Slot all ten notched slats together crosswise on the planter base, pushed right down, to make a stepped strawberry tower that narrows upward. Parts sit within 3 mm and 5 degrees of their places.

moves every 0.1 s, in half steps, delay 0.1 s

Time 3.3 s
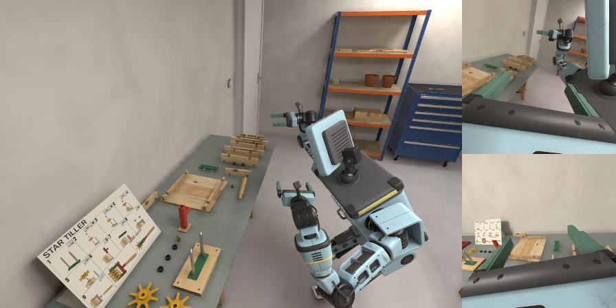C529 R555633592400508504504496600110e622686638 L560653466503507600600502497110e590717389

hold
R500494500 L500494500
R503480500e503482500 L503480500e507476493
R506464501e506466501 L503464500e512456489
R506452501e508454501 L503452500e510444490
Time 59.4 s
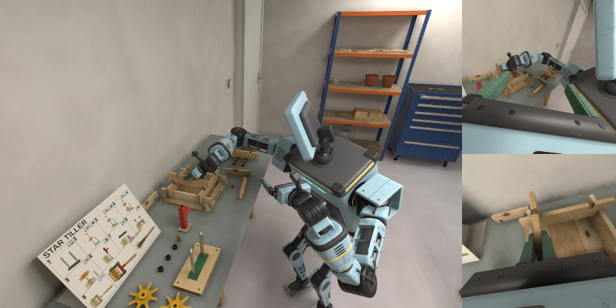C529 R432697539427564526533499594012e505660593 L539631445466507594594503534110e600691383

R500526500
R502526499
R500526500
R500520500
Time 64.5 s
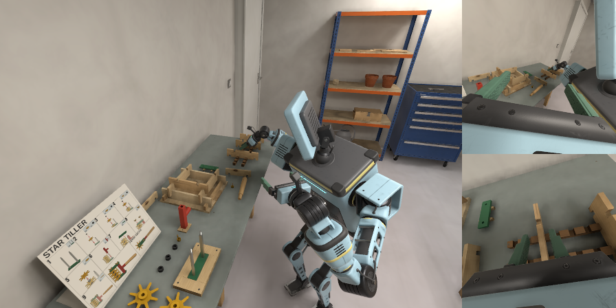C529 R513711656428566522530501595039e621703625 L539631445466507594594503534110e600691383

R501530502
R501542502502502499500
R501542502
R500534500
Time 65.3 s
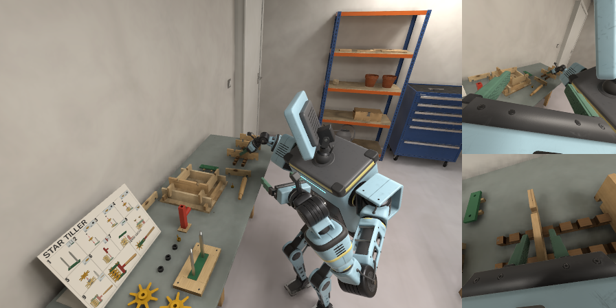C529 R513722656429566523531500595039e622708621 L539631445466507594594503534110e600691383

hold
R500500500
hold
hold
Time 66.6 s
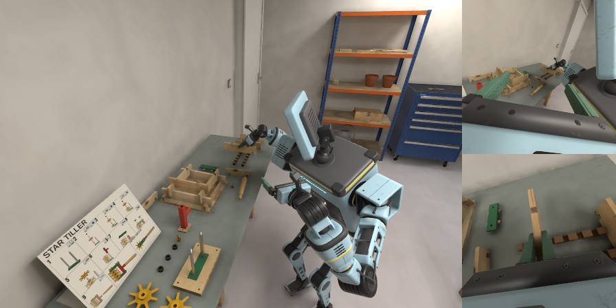C529 R506703647429567523531500595012e612698631 L539631445466507594594503534110e600691383

R439452428
R439458426500500503500
R438464424
R437470422
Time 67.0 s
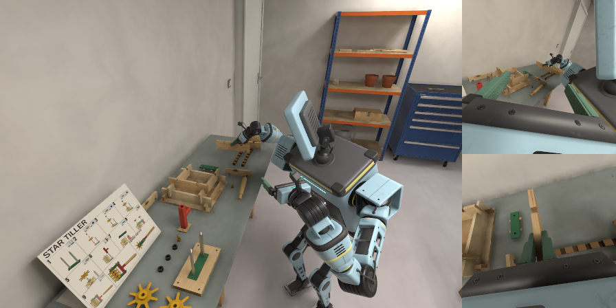C529 R493693632429566523531500595012e594691639 L539631445466507594594503534110e600691383

R435474424e398456516
R434476422500500500500e397454510
R434480419e392456501
R434484419
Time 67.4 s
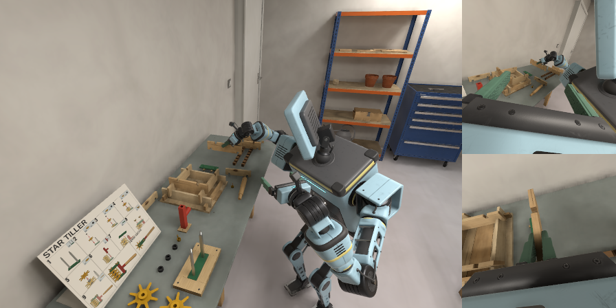C529 R478687615429566524532500595012e571682641 L539631445466507594594503534110e600691383

R436488421500500500500
R433492420
R434498419
R434506419
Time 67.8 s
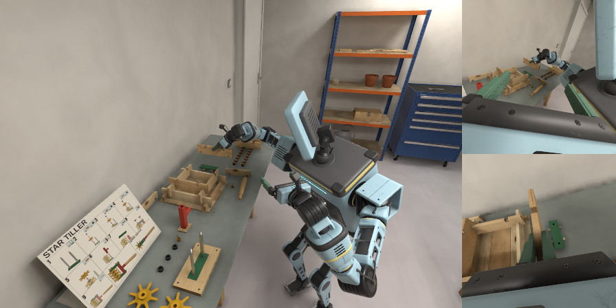C529 R463685597429566524532500595012e548674636 L539631445466507594594503534110e600691383

R436512421
R438524424500502500500
R444534429
R459538450
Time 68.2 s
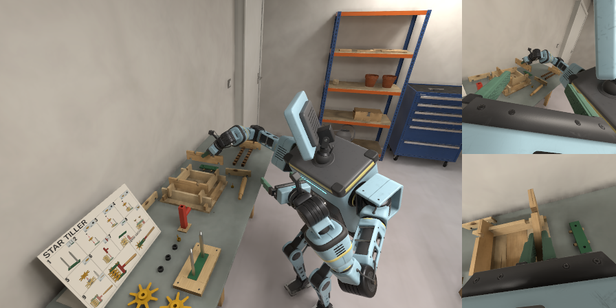C529 R449689580429566525533499594012e530667625 L539631445466507594594503534110e600691383

R479536474
R494520492
R500506497
hold
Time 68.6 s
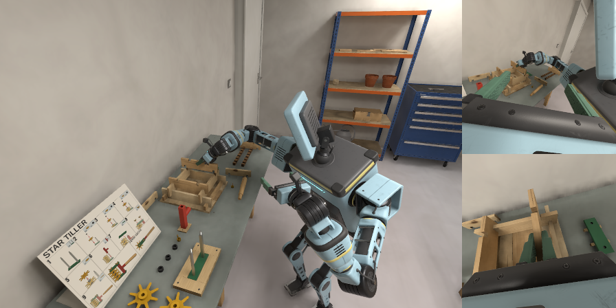C529 R445694575429566525533500594012e527667623 L539631445466507594594503534110e600691383

hold
R502506503
R504512502
R503518500499498498500
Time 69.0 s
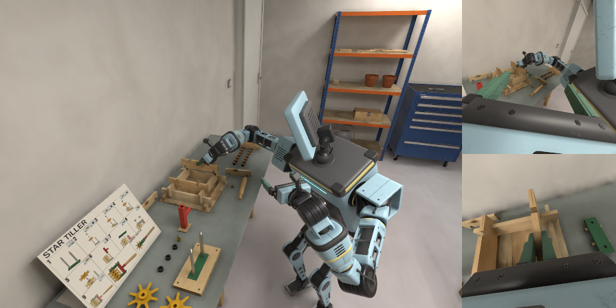C529 R445696575429566525533500594012e528667624 L539631445466507594594503534110e600691383

R501522502
R501526502
R500528500
R500528500
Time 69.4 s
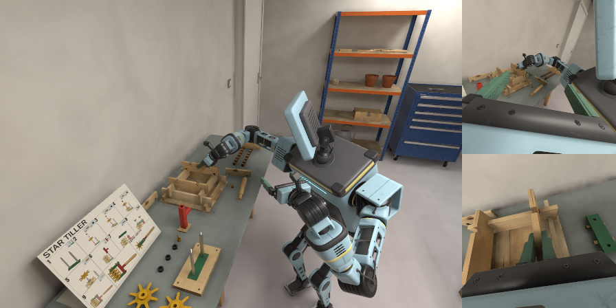C529 R445702575429567524532500595012e528668624 L539631445466507594594503534110e600691383

R500524500
R500518500
R500512500
R500506500
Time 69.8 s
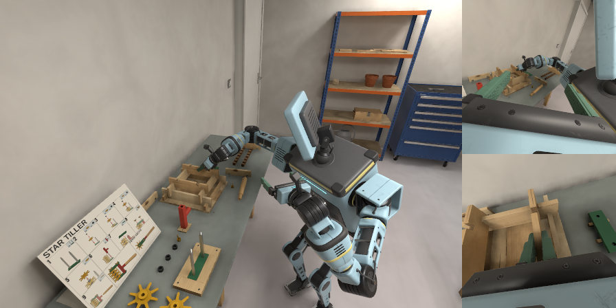C529 R445705575429566524532500595012e528669624 L539631445466507594594503534110e600691383

hold
hold
R500506500500500500527
hold
hold
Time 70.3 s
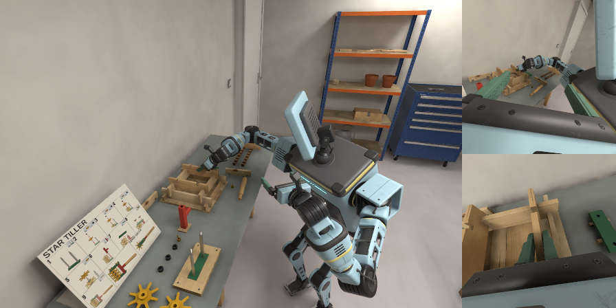C529 R445706575429566524532500595031e528669624 L539631445466507594594503534110e600691383

hold
hold
hold
R500490500
R500472500
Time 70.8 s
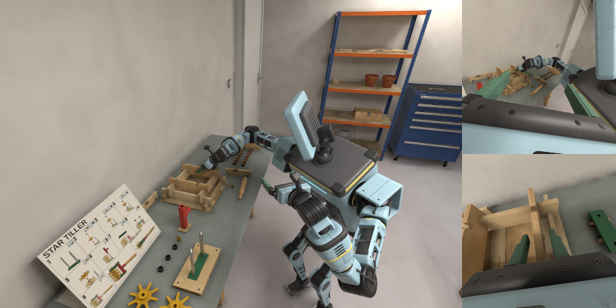C529 R445705575429566524532500595039e528669624 L539631445466507594594503534110e600691383

R501444502
R504416505
R515416524
R533438555
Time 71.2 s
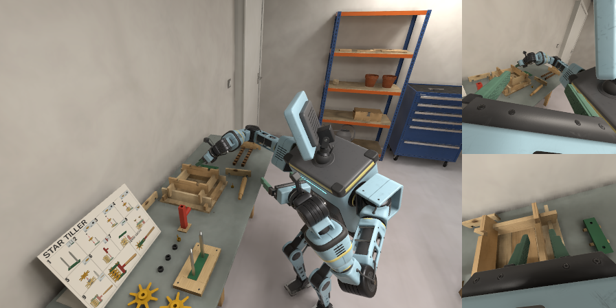C529 R447690577429566524532500595039e530667625 L539631445466507594594503534110e600691383

R546464580
R550486590
R554502592e586536544
R554510592501500502500e594536538
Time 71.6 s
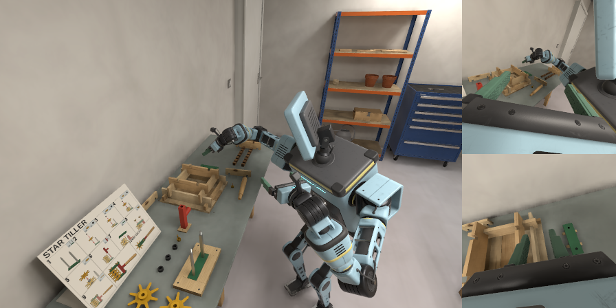C529 R459686598429566524532500595039e546675635 L539631445466507594594503534110e600691383

R554510592e597538531
R552510593e595540523
R554512592e595540515
R553510590e589536507
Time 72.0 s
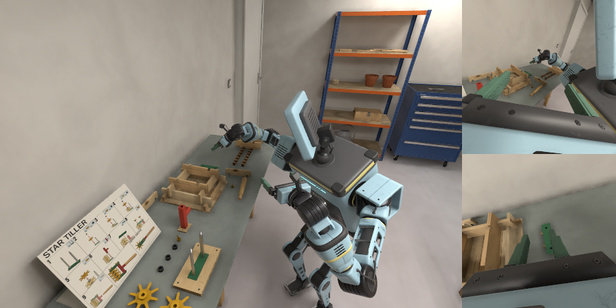C529 R470688616428566524532500595039e568683641 L539631445466507594594503534110e600691383

R553512590e584534501
R554512592501500502500e583530495
R554512592e580528492
R554510592
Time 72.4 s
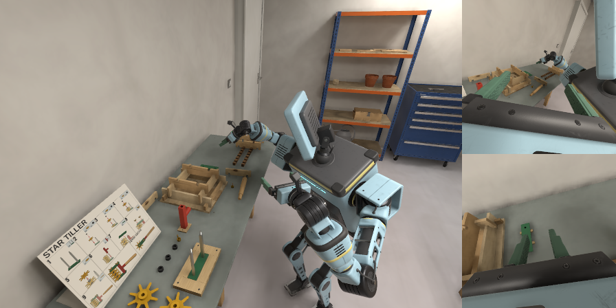C529 R481691636428565524532500595039e587690640 L539631445466507594594503534110e600691383

R554510592
R553510590
R554512592
R554512592
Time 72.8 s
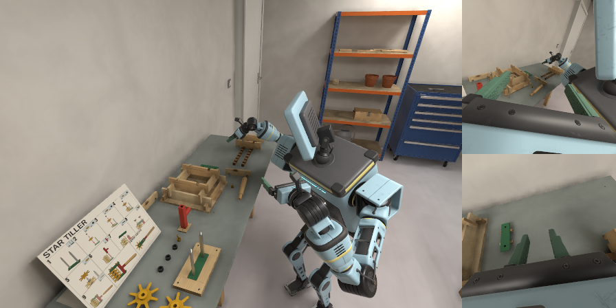C529 R493693656428565523531501595039e599695637 L539631445466507594594503534110e600691383

R554512592501500502500
R553510590
R553510590
R553510590
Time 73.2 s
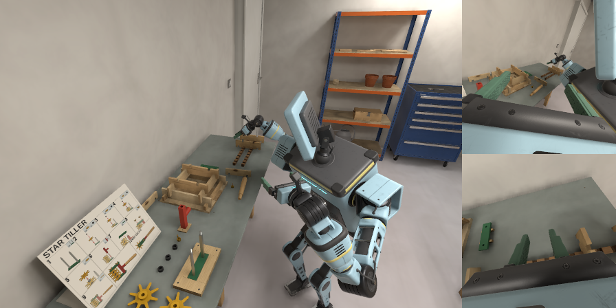C529 R505696676427564523531501595039e606697634 L539631445466507594594503534110e600691383

R555512591
R555512591
R553512590
R553512590
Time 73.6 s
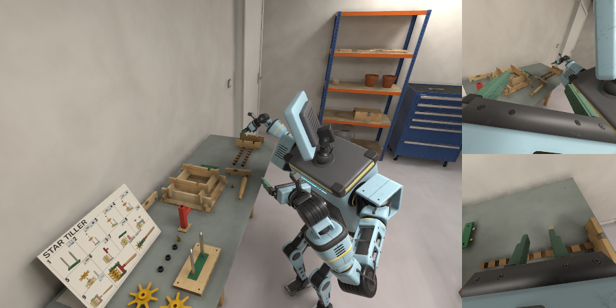C529 R517699696427564523531501595039e607695635 L539631445466507594594503534110e600691383

R553512590501500502500
R553516590
R550520587e464478516
R547528582e457476516
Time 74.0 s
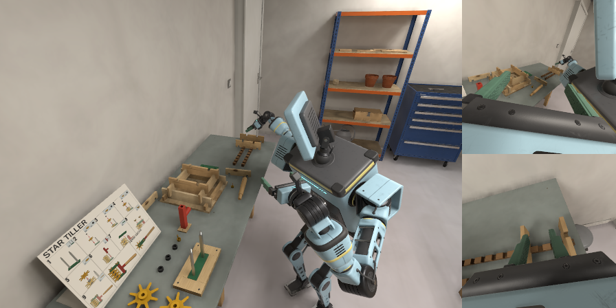C529 R530703718426563523530501595039e601690638 L539630445466507594594503534110e600691383

R538536566
R526538543
R512530521
R503516508
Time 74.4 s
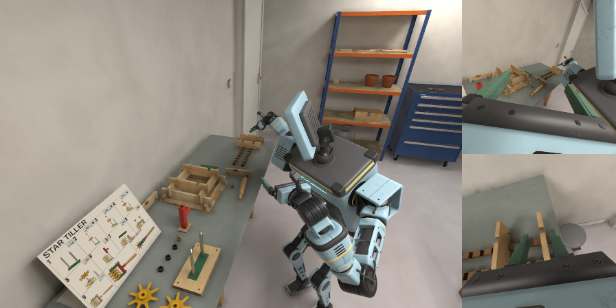C529 R535709726426563523530501595039e594687640 L539631445466507594594503534110e600691383

R500504503
hold
R500500500
R500504500
R500516500
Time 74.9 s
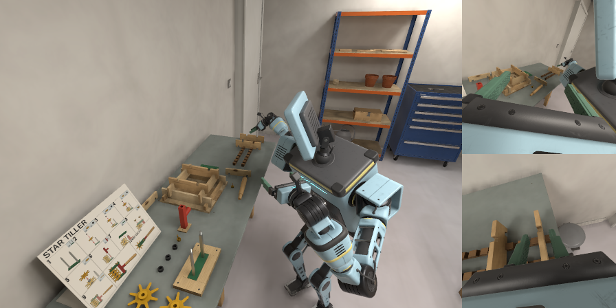C529 R535710726426563523531501595039e594687640 L539631445466507594594503534110e600691383

R500530500
R500542500500498500500
R500544500
R498536501
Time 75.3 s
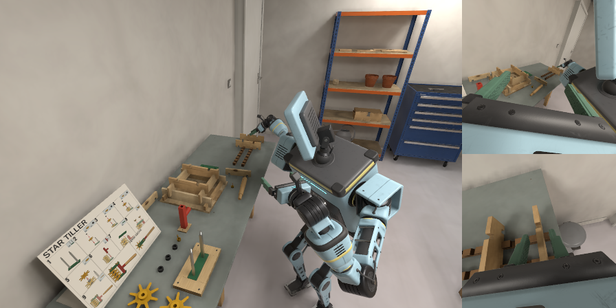C529 R535717726426563523530501595039e593690639 L539631445466507594594503534110e600691383

R500524500
R500510500
hold
R500500500
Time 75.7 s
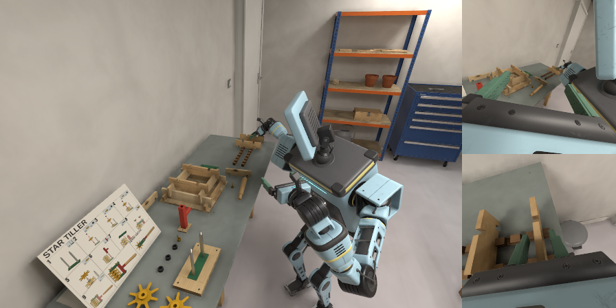C529 R535722726426563523530501595039e592692639 L539631445466507594594503534110e600691383

R500500500499500498460
hold
hold
hold
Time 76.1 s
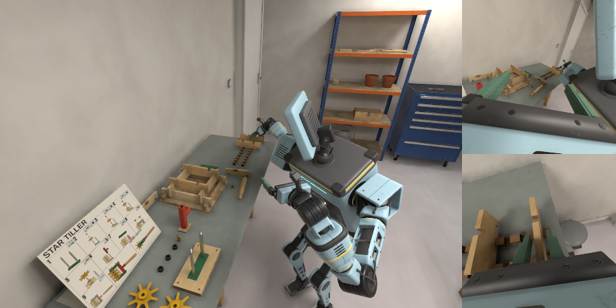C529 R535722726426564522530501595015e592691639 L539631445466507594594503534110e600691383

hold
hold
R500494500
R500474500
R497448492e511488502
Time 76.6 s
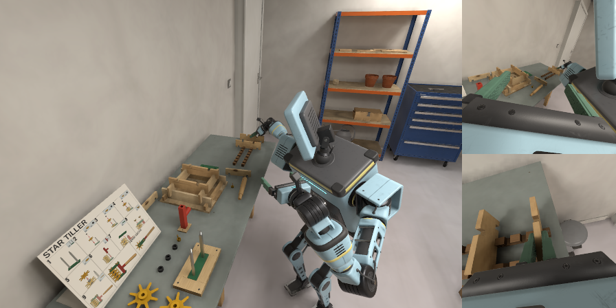C529 R535721726427564522530501595012e593690639 L539631445466507594594503534110e600691383

R488420479500496500500e516482501
R475410462500490500500e518480502
R458426439499484498500
R448446421499478498500
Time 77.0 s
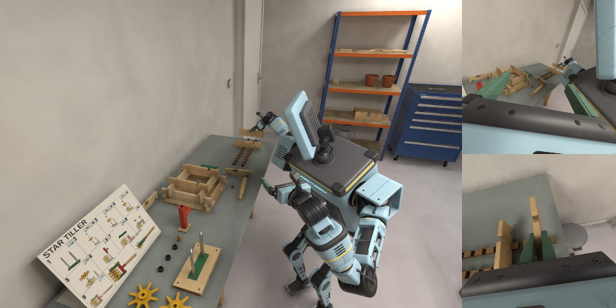C529 R531704720426565519525501597012e597687639 L539631445466507594594503534110e600691383

R441460412499476498500
R439466408499476498500e502512496
R439470408499476498500
R438472407500474500500
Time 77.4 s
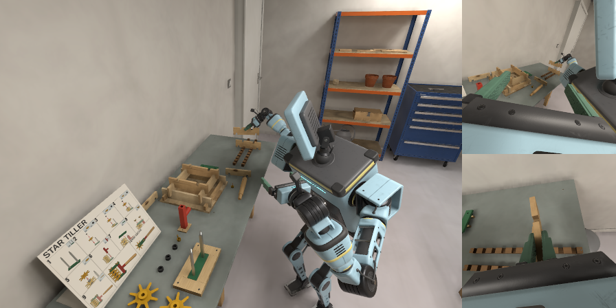C529 R518695701425566506509501600012e598688639 L539631445466507594594503534110e600691383

R438474407500474500500
R438476407499474498500
R438476407499474498500e472498505
R439478406500474500500e467500506
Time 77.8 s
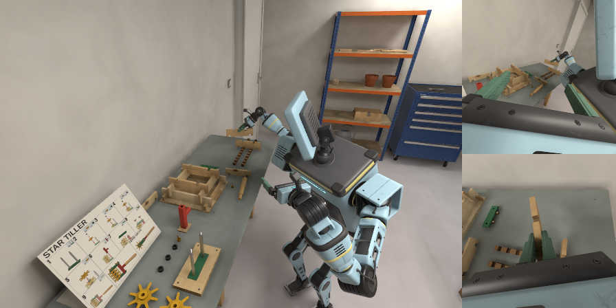C529 R505689681426567492489501599012e594688640 L539631445466507594594503534110e600691383

R441478407500476500500e466500505
R439480406499476498500
R439482406500474500500
R441482407500474500500
